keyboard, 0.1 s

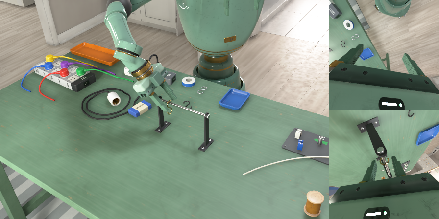R -36 689 983, 53 84 -13, 57 -24 79, 42. L 252 537 1349, 0 100 0, 96 0 29, 110. Camera 813, -4 59 81, 100 7 0

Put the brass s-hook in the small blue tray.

-
